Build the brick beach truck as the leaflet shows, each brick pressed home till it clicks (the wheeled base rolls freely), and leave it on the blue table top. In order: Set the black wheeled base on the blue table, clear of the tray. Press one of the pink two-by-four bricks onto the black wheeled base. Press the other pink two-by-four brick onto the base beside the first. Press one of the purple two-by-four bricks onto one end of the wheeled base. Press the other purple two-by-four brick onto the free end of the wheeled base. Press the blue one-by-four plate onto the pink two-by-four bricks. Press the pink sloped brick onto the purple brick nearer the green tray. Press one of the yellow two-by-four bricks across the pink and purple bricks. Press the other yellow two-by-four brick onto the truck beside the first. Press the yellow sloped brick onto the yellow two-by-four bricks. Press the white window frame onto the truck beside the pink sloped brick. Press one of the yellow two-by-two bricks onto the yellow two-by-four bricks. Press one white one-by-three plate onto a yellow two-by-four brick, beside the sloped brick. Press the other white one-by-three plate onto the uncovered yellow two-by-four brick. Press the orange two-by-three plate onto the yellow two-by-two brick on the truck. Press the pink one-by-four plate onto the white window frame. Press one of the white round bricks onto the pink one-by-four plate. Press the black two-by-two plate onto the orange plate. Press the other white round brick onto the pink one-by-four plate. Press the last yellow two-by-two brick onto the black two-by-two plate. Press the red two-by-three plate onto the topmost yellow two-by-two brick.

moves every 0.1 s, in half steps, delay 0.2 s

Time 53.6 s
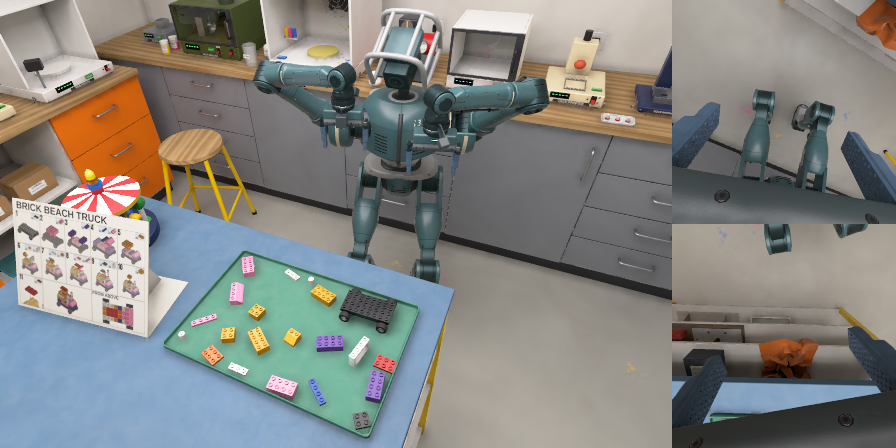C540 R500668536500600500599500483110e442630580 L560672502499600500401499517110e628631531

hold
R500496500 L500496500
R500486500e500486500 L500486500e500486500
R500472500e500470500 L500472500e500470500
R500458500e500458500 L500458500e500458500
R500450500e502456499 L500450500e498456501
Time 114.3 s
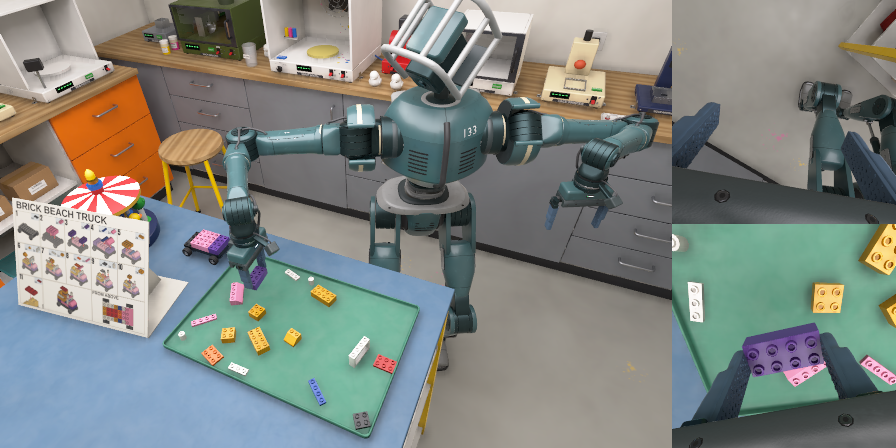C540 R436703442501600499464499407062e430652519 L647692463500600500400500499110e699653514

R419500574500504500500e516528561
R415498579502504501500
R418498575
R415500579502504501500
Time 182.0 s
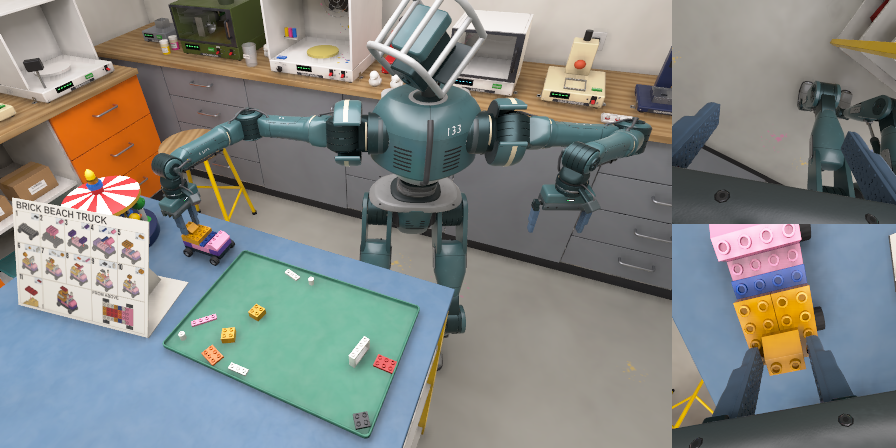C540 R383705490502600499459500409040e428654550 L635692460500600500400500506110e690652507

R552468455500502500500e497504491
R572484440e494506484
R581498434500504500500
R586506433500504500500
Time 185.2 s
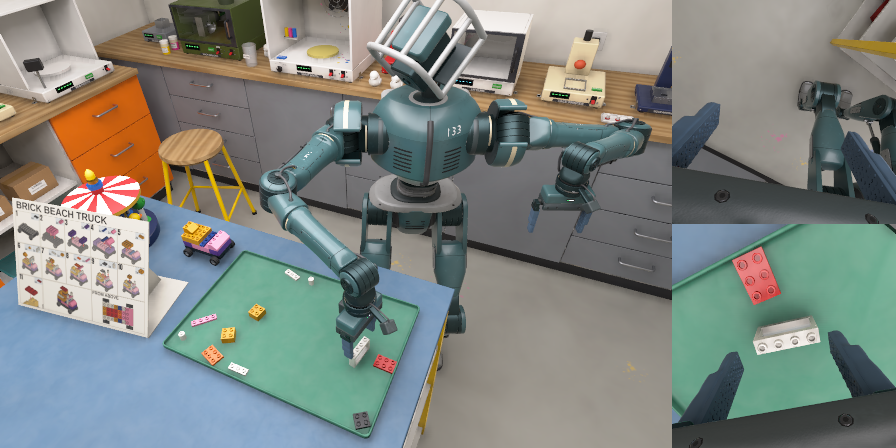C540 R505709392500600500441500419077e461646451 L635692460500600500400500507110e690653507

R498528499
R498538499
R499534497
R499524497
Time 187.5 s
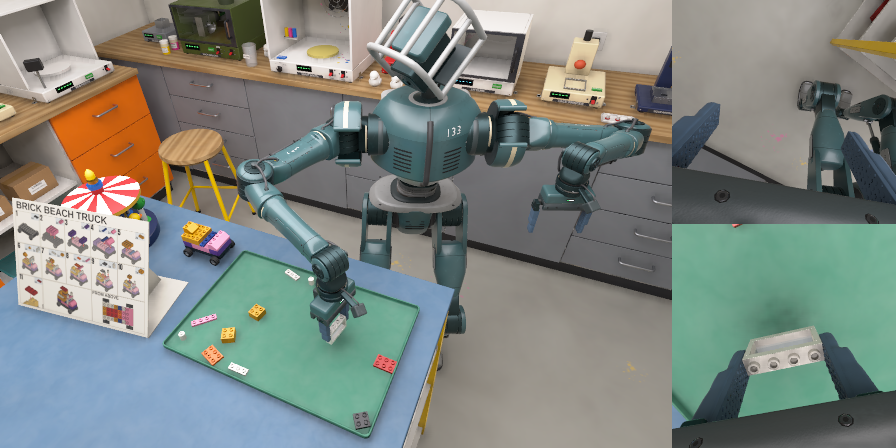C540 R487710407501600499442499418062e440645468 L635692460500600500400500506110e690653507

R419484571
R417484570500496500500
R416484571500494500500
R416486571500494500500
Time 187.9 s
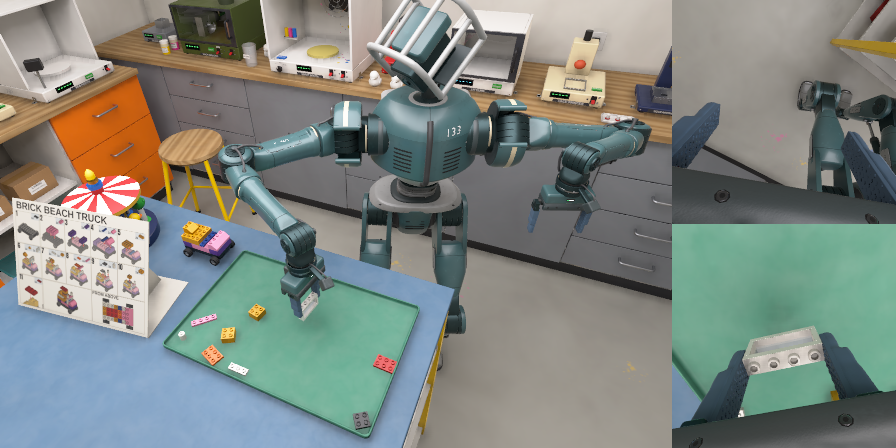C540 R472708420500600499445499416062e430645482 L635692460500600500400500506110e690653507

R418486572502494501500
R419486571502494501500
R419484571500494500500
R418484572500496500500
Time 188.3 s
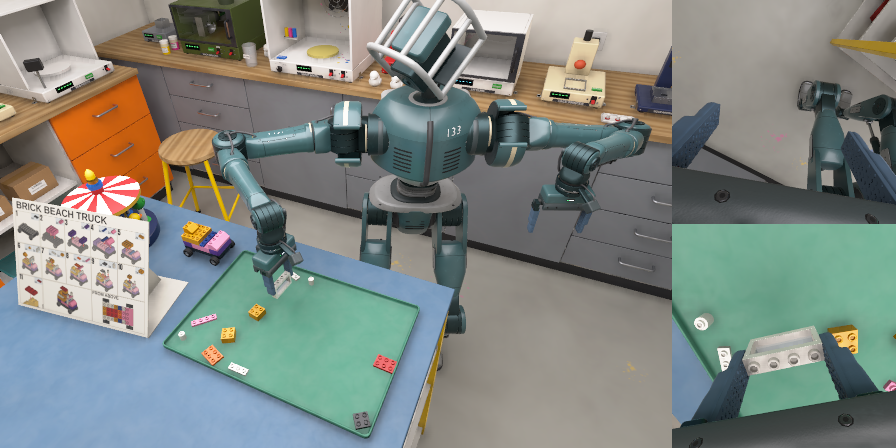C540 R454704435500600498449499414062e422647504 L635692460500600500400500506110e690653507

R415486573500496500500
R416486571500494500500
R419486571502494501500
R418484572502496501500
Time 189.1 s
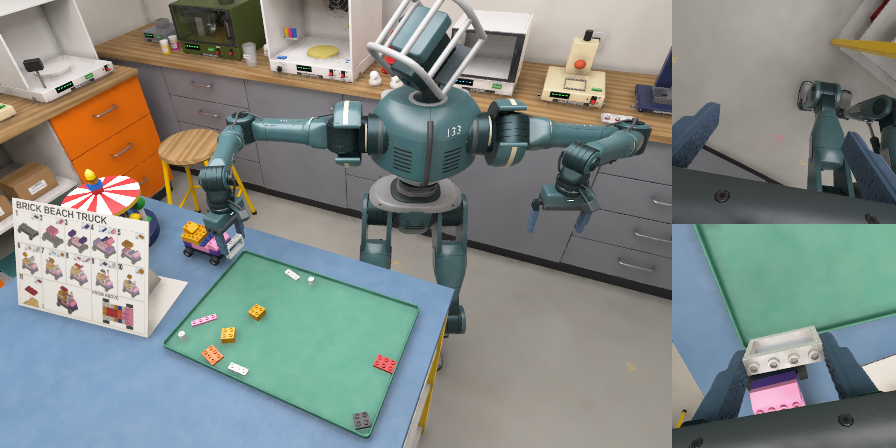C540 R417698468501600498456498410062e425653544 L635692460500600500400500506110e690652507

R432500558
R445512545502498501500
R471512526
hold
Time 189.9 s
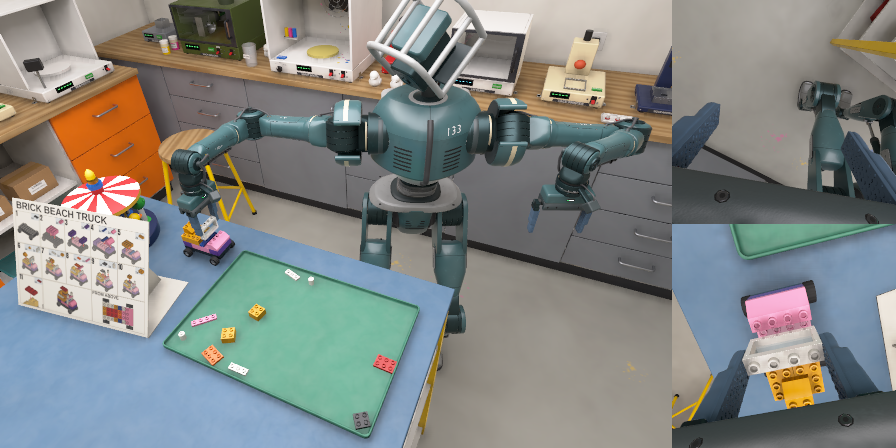C540 R399698483501600498459499409062e428655552 L635692460500600500400500506110e690652507

R493512503
R488524504
R489520505
hold
hold
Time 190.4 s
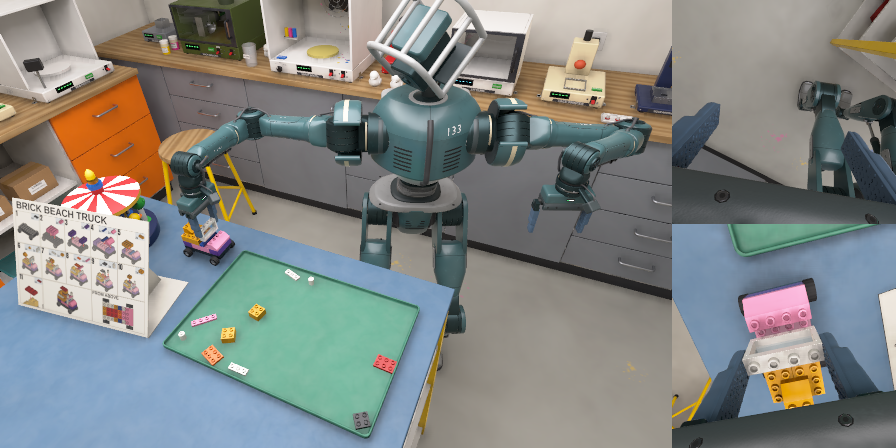C540 R398701484501600498459499409062e429654552 L635692460500600500400500506110e690652507

hold
R506508499
R511514495
R511514495
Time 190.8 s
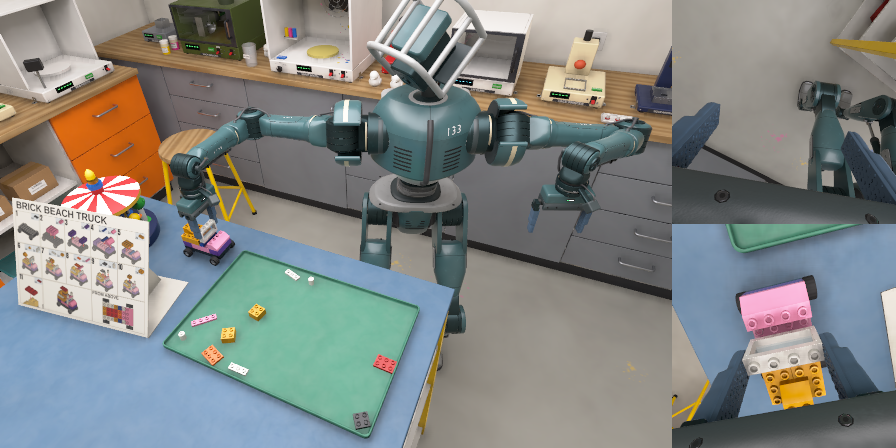C540 R398702484501600498459499409062e429654552 L635692460500600500400500506110e690652507

R508508496
R506506499
R502508501
R500508500
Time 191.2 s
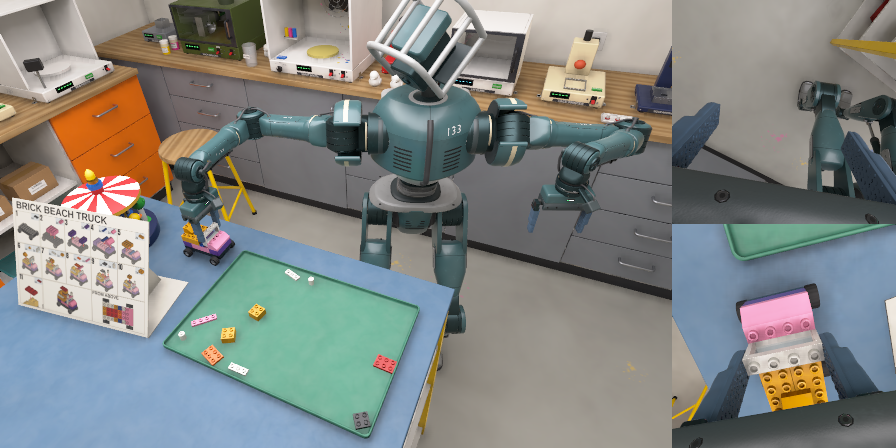C540 R400704483501600498459499409062e429654552 L635692460500600500400500506110e690652507

R498508499
R498506499
R499508502
R499512502
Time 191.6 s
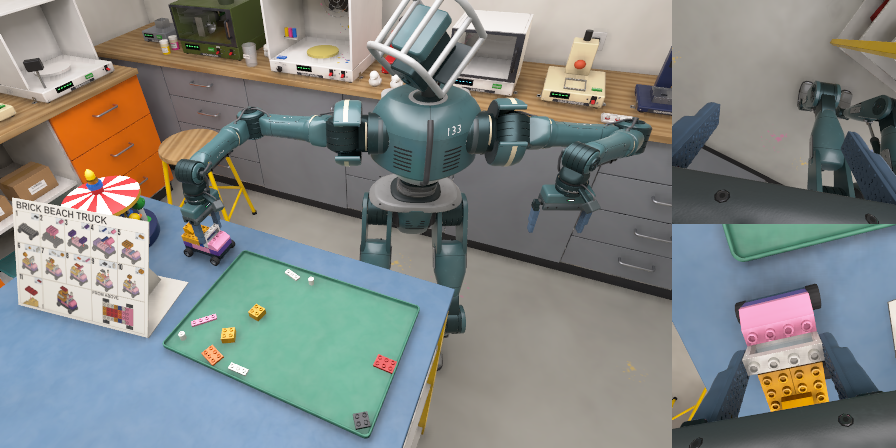C540 R400705483501600498459499409062e429654552 L635692460500600500400500506110e690652507

R499516502
R499518502
R497518501e499508497
R499520502
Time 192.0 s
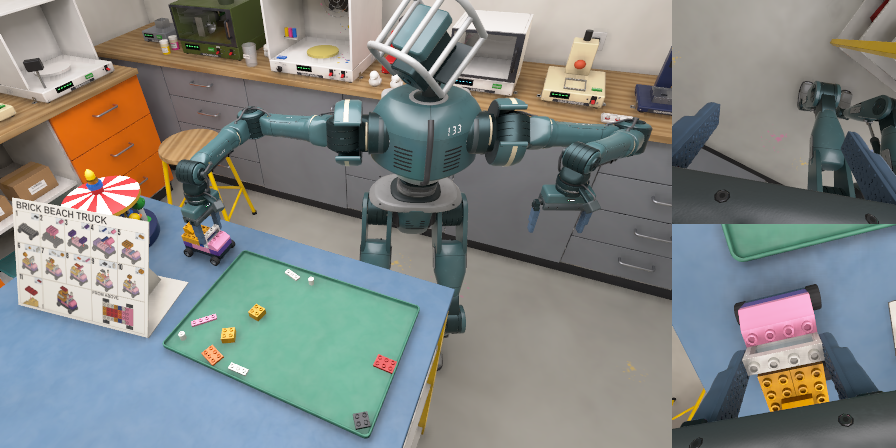C540 R400706483501600498459498409063e429654552 L635692460500600500400500506110e690652507

R499522502
hold
R497524501
hold
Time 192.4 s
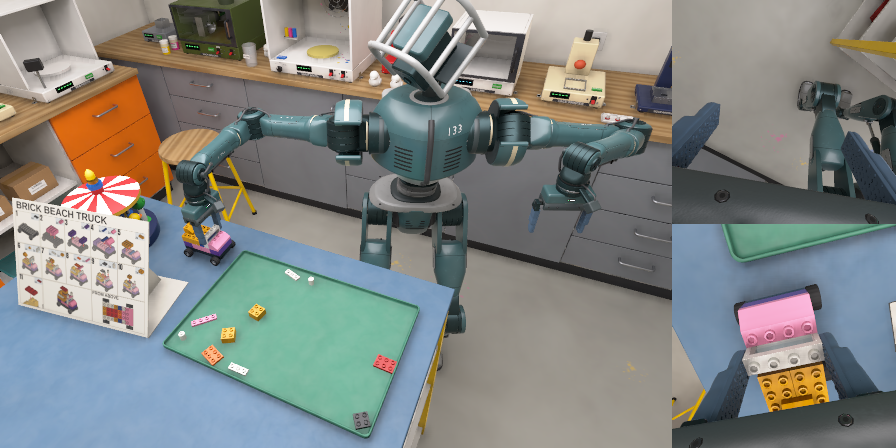C540 R400706483501600498459498409063e429655552 L635692460500600500400500506110e690652507

hold
hold
hold
hold
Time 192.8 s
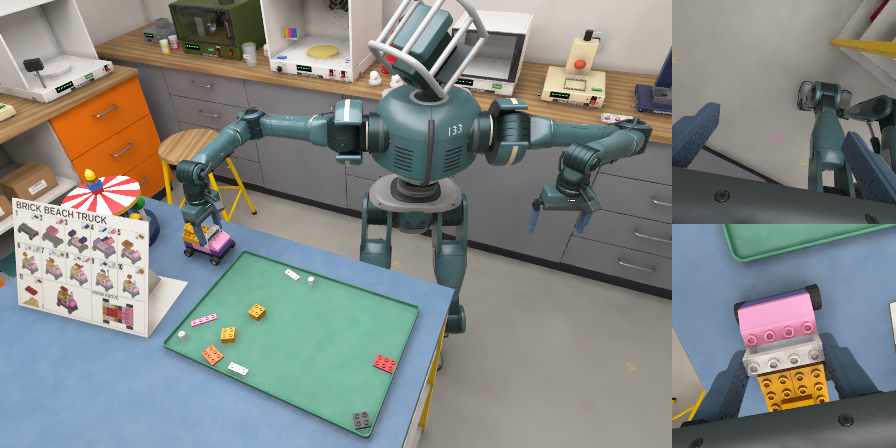C540 R400706483501600498459498409063e429655552 L635692460500600500400500506110e690652507

hold
hold
R496514502
R496508502
R497504501
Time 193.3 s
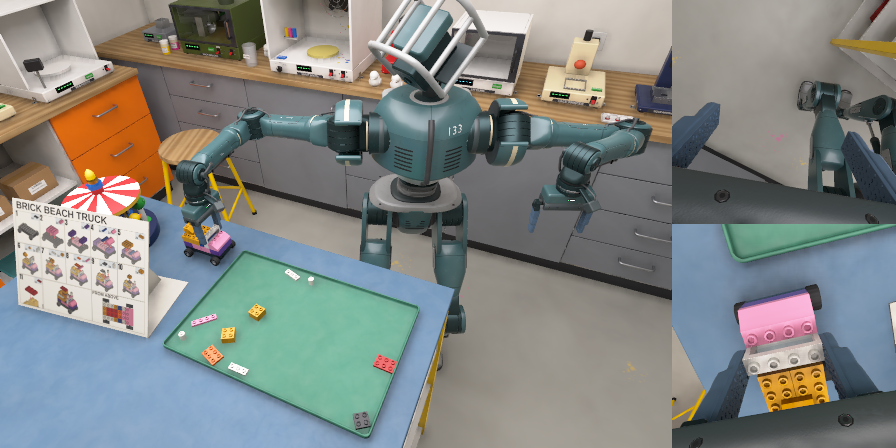C540 R400706483501600498459498409063e429655552 L635692460500600500400500506110e690652507

R500502500500500500510
R500500500
R500500500
hold
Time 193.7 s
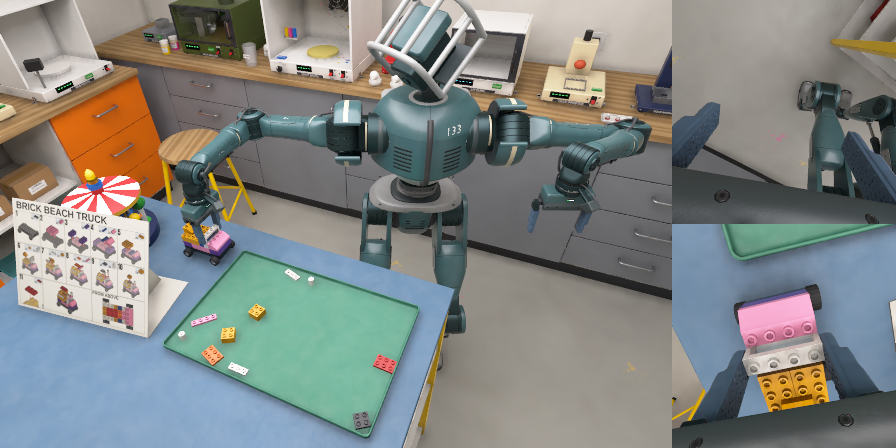C540 R400706483501600498459498409067e429655552 L635692460500600500400500506110e690653507

R500496500
R500476500
R503452495500502500473
R517444475
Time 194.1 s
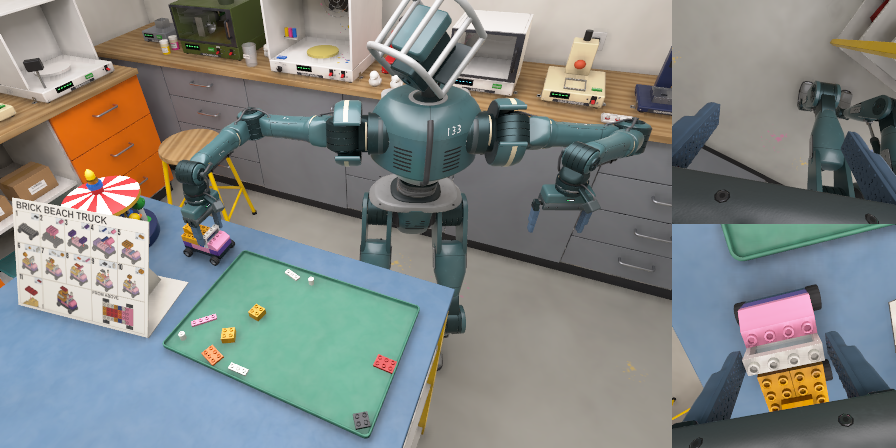C540 R400706483501600498459498409073e429655552 L635692460500600500400500506110e690652507

R533452450502504501500
R546480427502506501500e477494444
R555506414500506500500
R559520412500506500500
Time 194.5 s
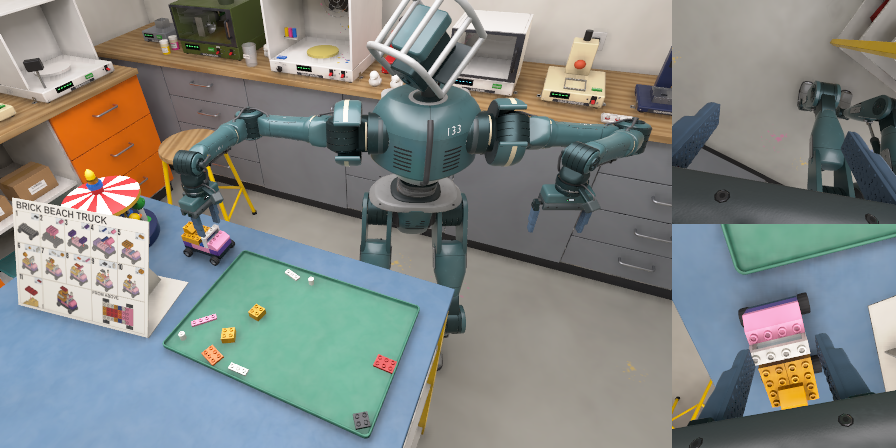C540 R403696478500600498457499410051e427653549 L635692460500600500400500506110e690652507

R561526413500508500500
R560526410500508500500
R560526410500508500500
R559524412500508500500
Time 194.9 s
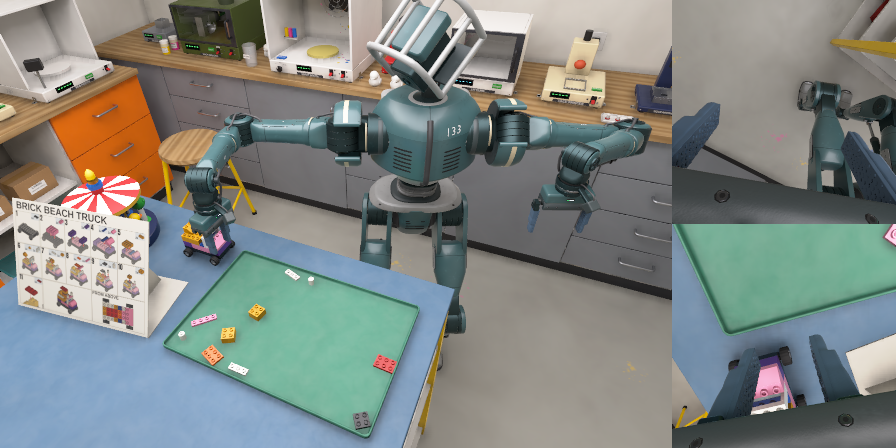C540 R415698460500600499452499412046e422651534 L635692460500600500400500506110e690653507

R559524412500506500500
R560526410500506500500
R558528414500508500500e514488408
R551534424e516492415
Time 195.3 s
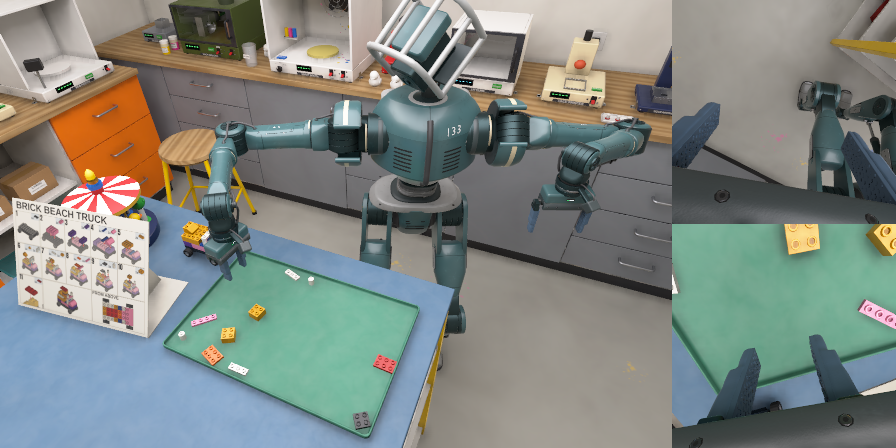C540 R428704441500600500448500415046e421648515 L635692460500600500400500506110e690653507

R541538439e517496432
R522528467
R508510488
hold
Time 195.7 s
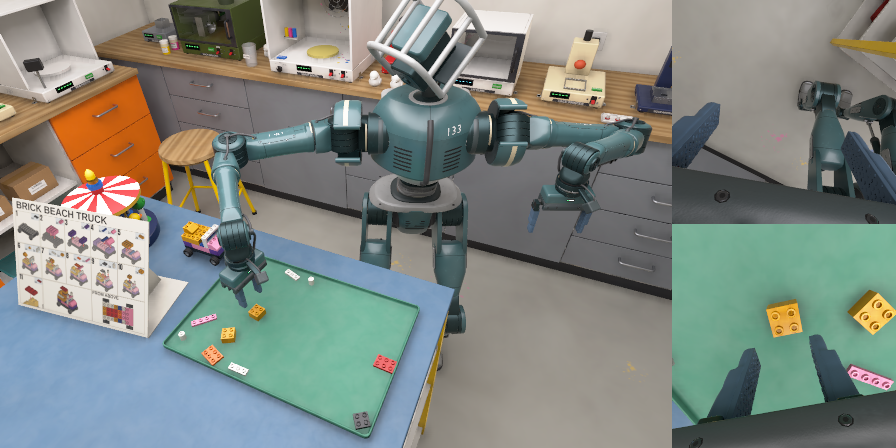C540 R438711425500600501445500417046e424646497 L635692460500600500400500507110e690653507

R500500500
R498504499498502499500
R500516500
R502530501498504499500
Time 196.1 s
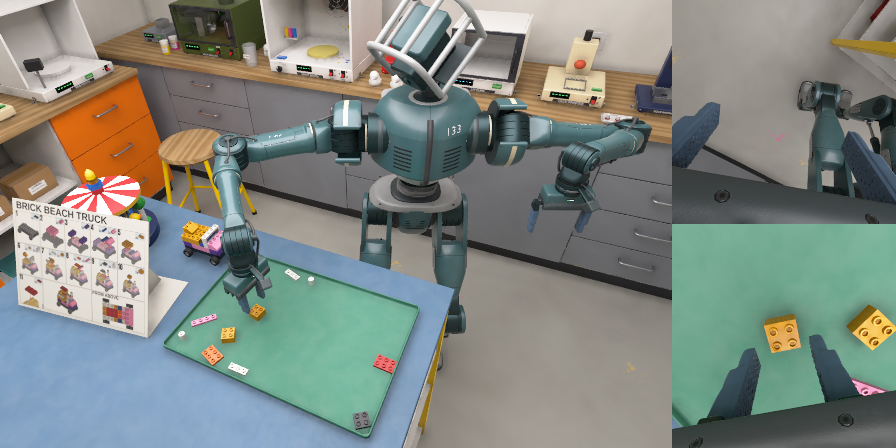C540 R439712423500600500445500417046e425646496 L635692460500600500400500506110e690652507

R503538499
R503538499
R502528501
R501516503
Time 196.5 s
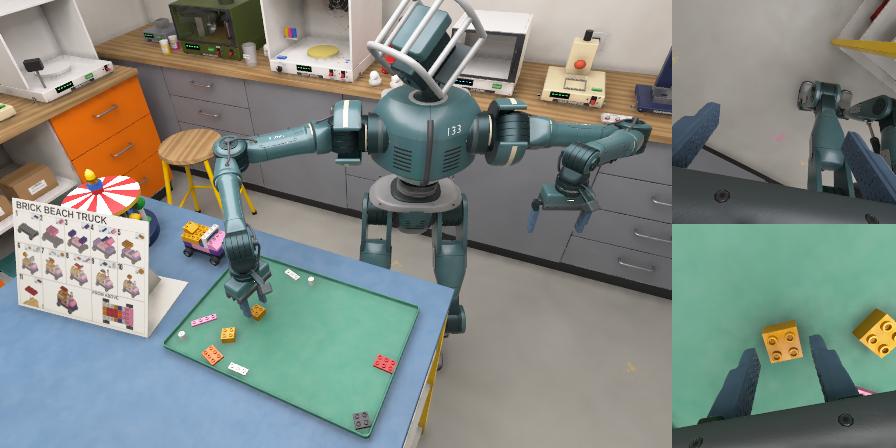C540 R440717423501600499443500418046e425648495 L635692460500600500400500506110e690652507

R500506500
hold
R500500500500500500474
hold
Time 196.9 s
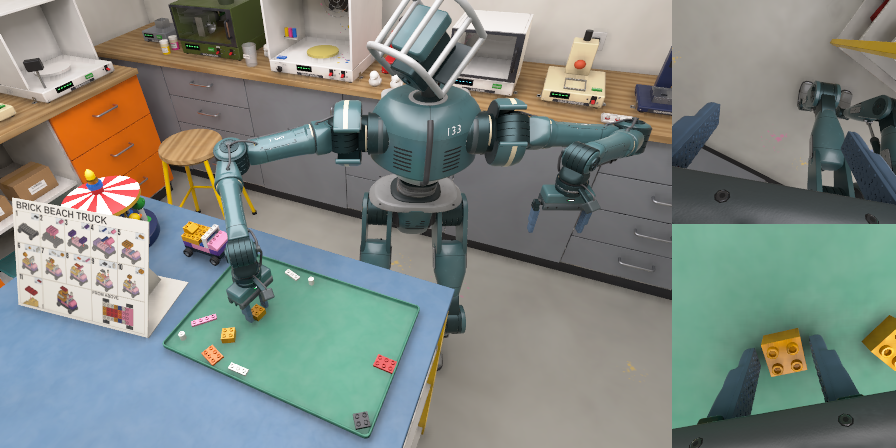C540 R440721423501600499443500418046e425649495 L635692460500600500400500506110e690652507

hold
hold
hold
hold
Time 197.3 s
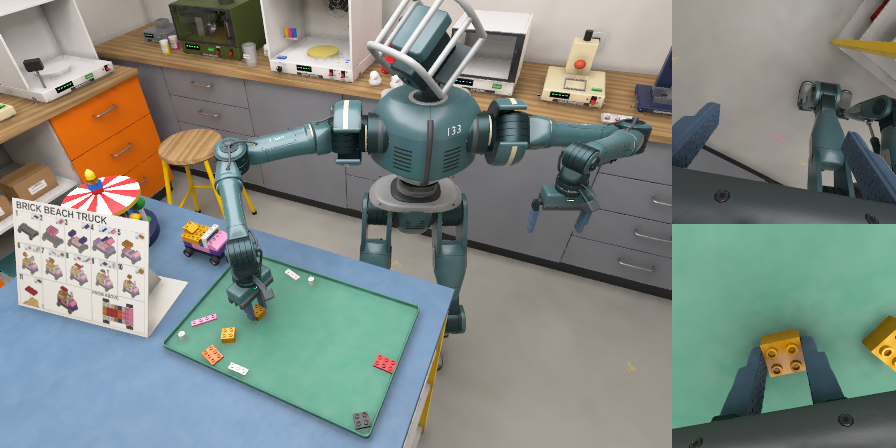C540 R440721423501600499443500418031e425649495 L635692460500600500400500506110e690652507

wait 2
R492476509
R484452520
R467444543500498500500
R452450561500496500500
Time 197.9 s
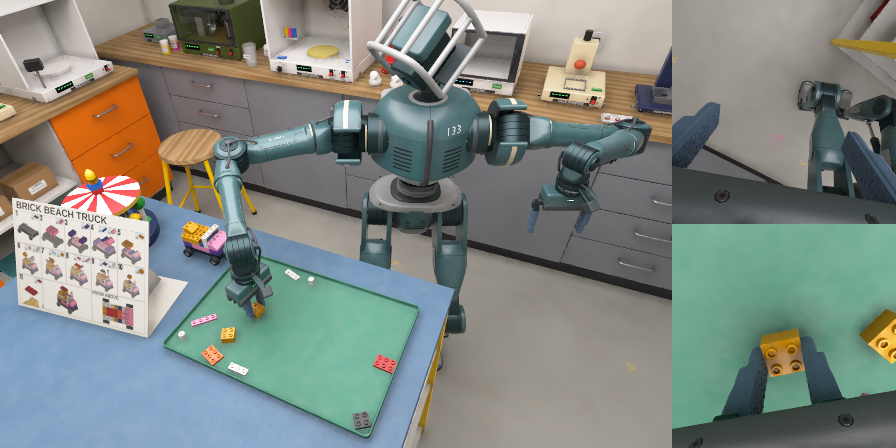C540 R439718425500600499443499418030e425648496 L635692460500600500400500506110e690652507

R443458575500494500500
R440466578500492500500
R439470580502492501500
R438470579503492499500
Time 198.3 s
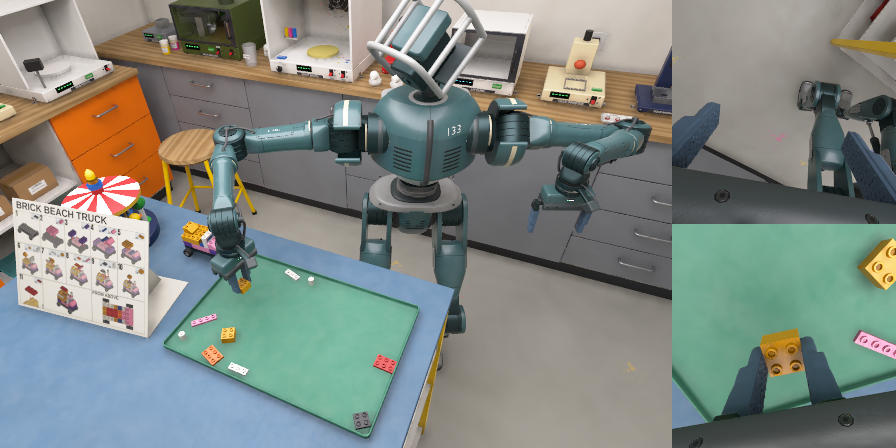C540 R429708438500600498445499416030e421647510 L635692460500600500400500507110e690652507

R438470579501494498500
R438470579500494500500
R439470580500492500500e514518569
R438470579502492501500
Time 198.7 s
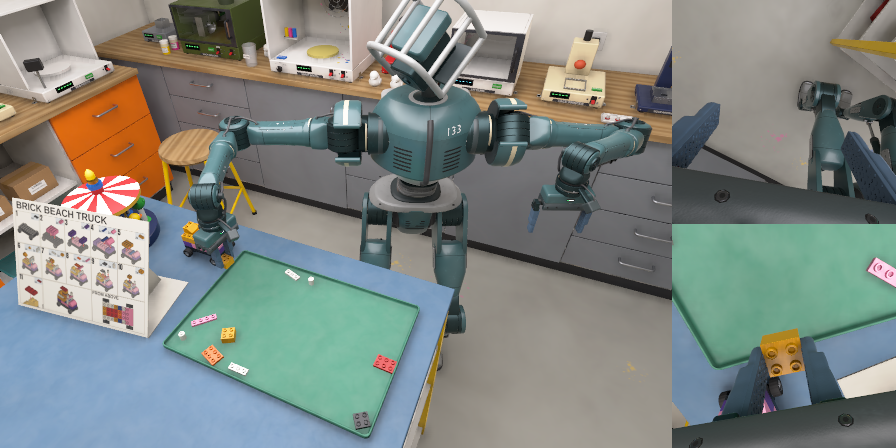C540 R416702454501600498450499413030e421649528 L635692460500600500400500506110e690652507

R438472579502494501500
R439472580500494500500
R438474581500494500500
R441484576500494500500e514512536
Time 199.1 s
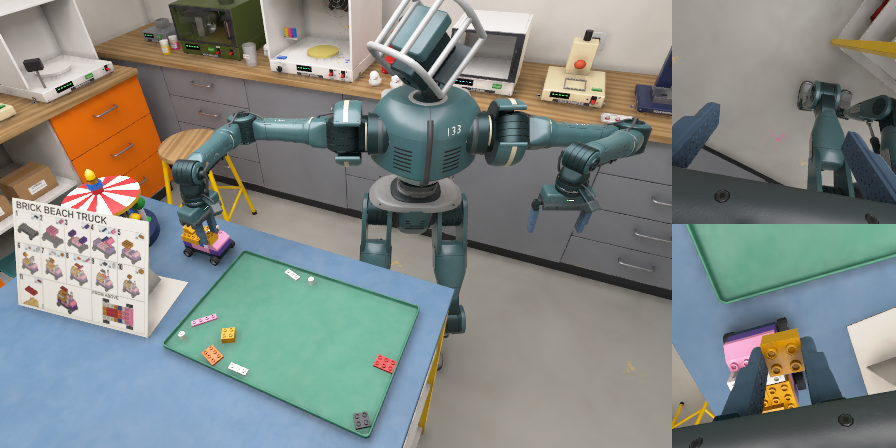C540 R403696471501600498455499411030e424652541 L635692460500600500400500506110e690653507

R453508560502496501500
R469530539
R484526520
hold
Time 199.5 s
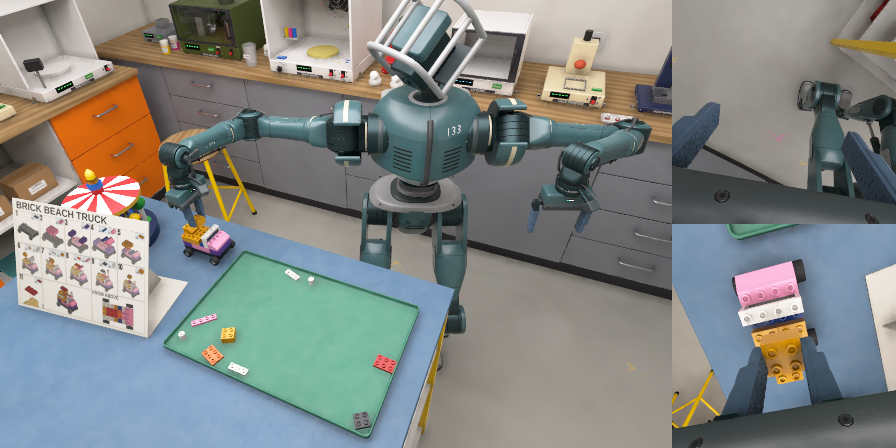C540 R391696486501600498458499409030e428654550 L635692460500600500400500506110e690653507

hold
R501500498
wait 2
R508518496499498497500
R513534494
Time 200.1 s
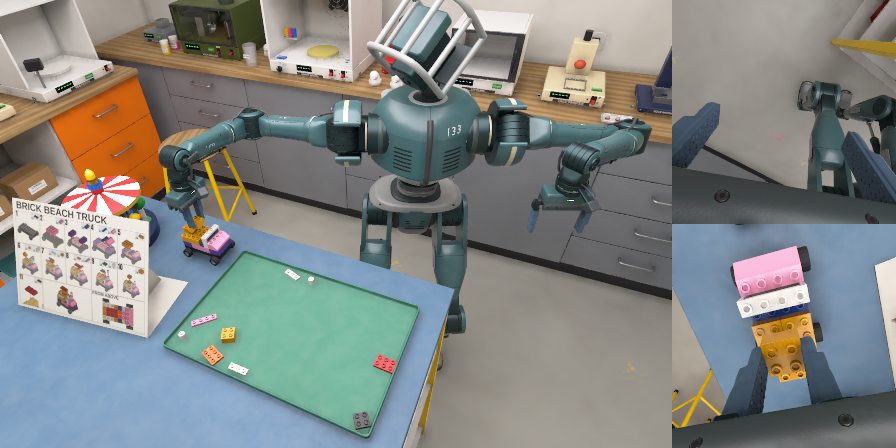C540 R391697487501600498458499409030e428654551 L635692460500600500400500506110e690653507

R511526495499498497500
R504510498
hold
hold
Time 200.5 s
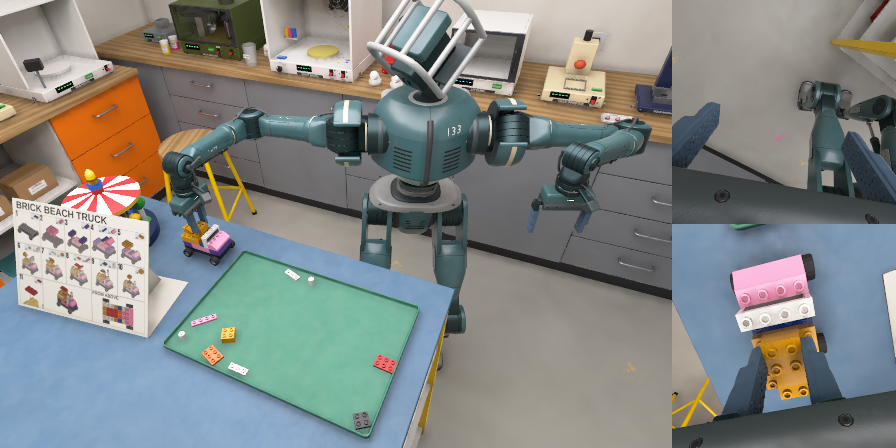C540 R393702486502600498459499409030e428654551 L635692460500600500400500506110e690653507

R495504504499500502500
R489508505
R489510505
R493508503
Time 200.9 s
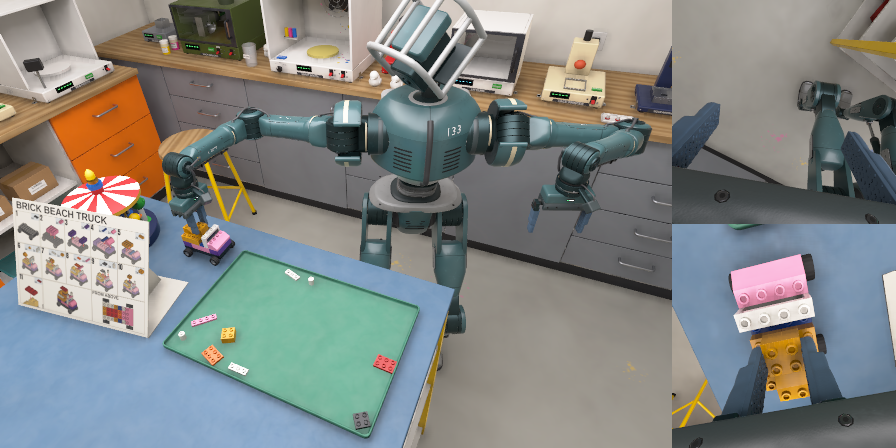C540 R392703487502600498459499409030e428654552 L635692460500600500400500506110e690653507

R497506501
R500508500
R500508500
R500510500
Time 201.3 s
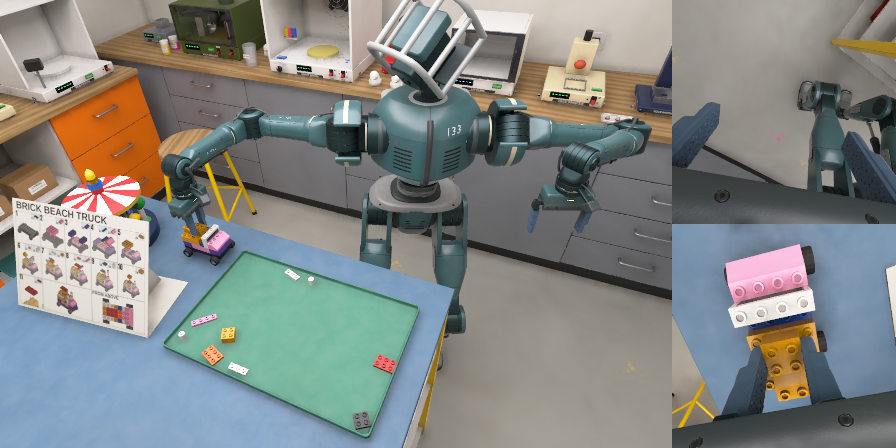C540 R391704487502600498459499409030e428654552 L635692460500600500400500506110e690653507

R500512500e502510501
R500514500
R499516502
R499518502
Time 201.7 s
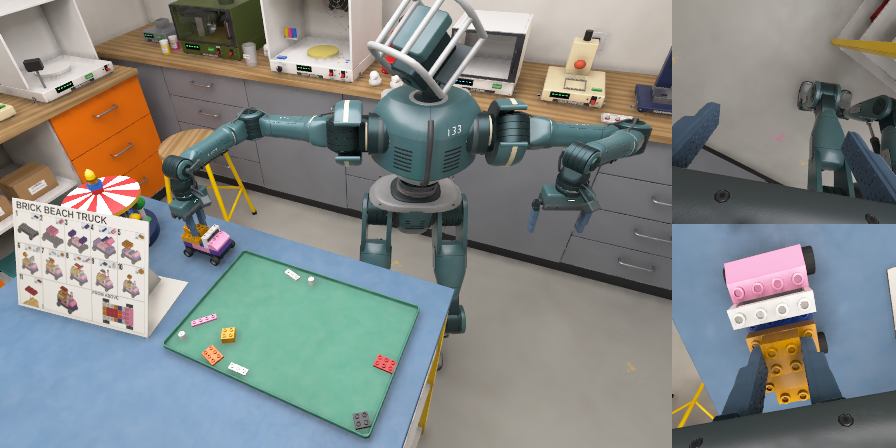C540 R391705487502600497459498409030e428655552 L635692460500600500400500506110e690653507

R499520502
R497524501
hold
hold
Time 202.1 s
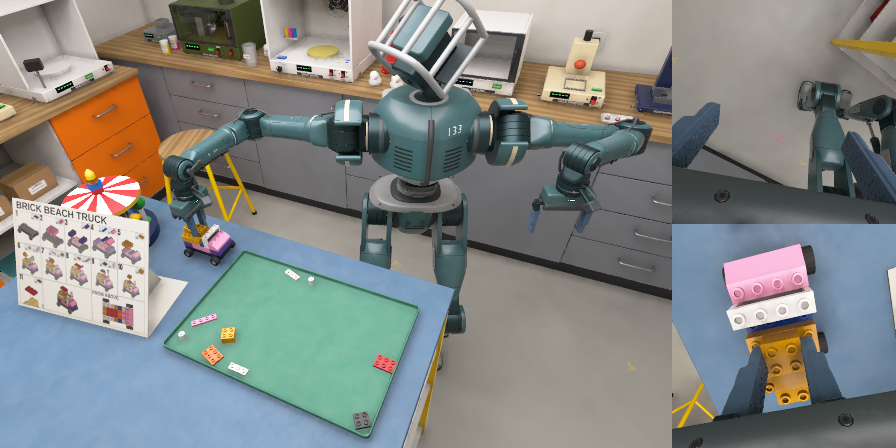C540 R391705487501600498459498409030e428655552 L635692460500600500400500506110e690653507

hold
R499516502
R499508502
R497504501
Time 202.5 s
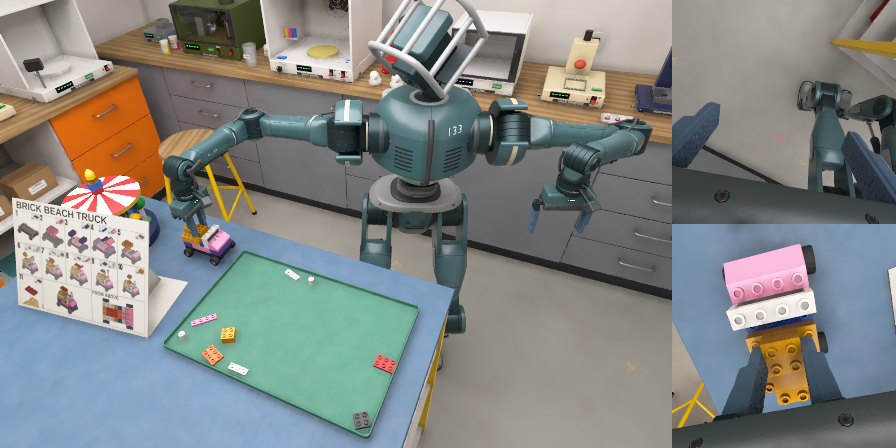C540 R391705487501600498459499409030e428655551 L635692460500600500400500506110e690653507

R499502502498500499510
R500500500
hold
R500500500500500500500
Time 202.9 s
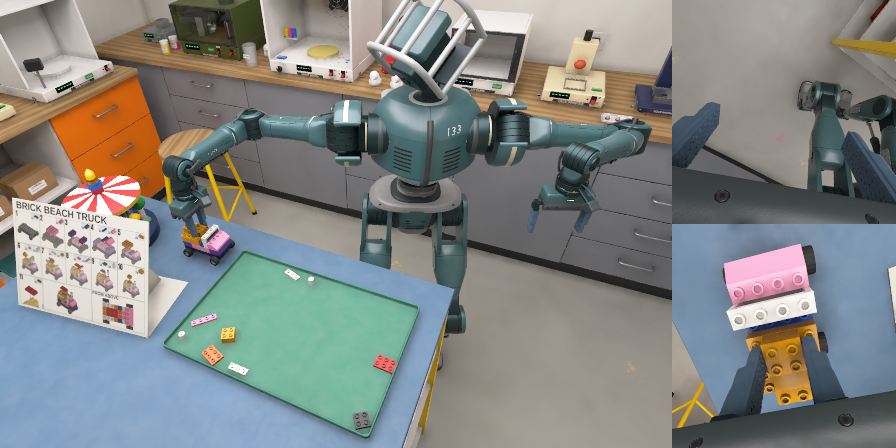C540 R391705487501600498459499409037e428655552 L635692460500600500400500506110e690653507

R500496500
R500480500
R502458497500502500506
R518436491500516500500
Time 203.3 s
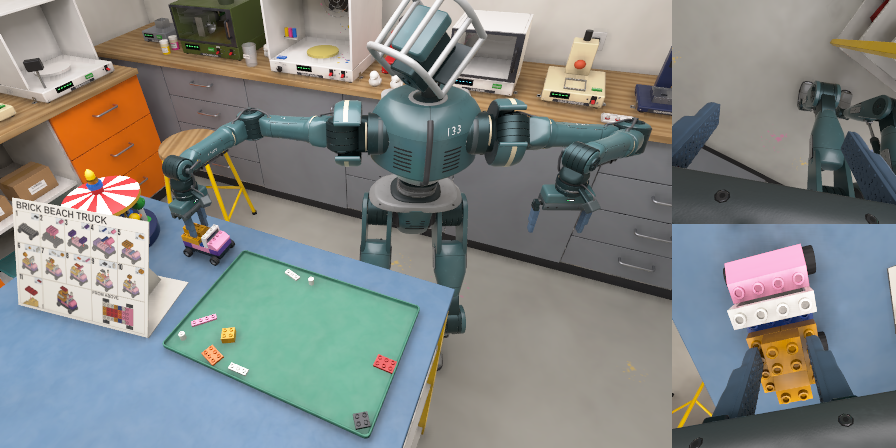C540 R391705487501600498459499409040e429655552 L635692460500600500400500506110e690653507

R537426481500532500500
R566446470500554500500
R591476458501572498500
R604498452499582497500
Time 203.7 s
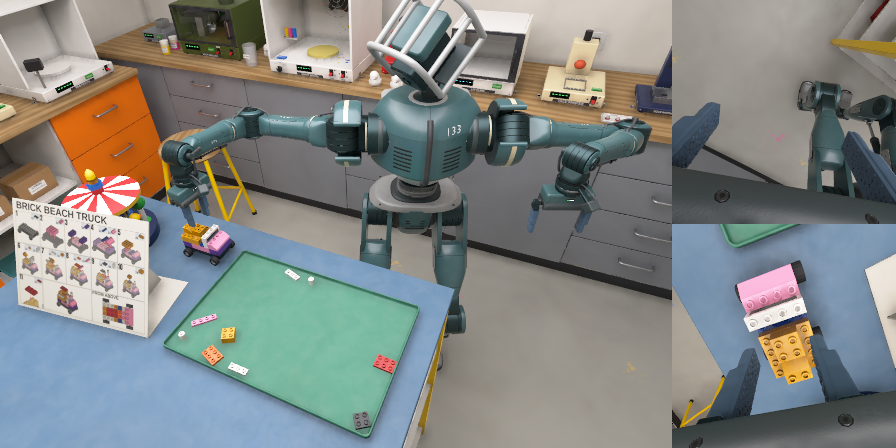C540 R396691484501600497445498416046e428653551 L635692460500600500400500506110e690653507

R607506452499584497500
R610508451501584498500
R607508452501582498500
R608510450500584500500
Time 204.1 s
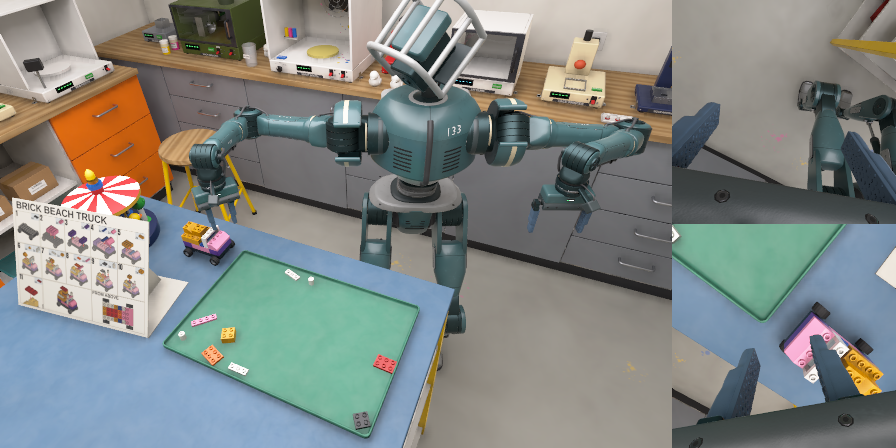C540 R418690475500600498408500460046e427652549 L635692460500600500400500506110e690653507

R606508453500582500500
R607510452501584498500
R603518454499582497500
R593544459501576498500
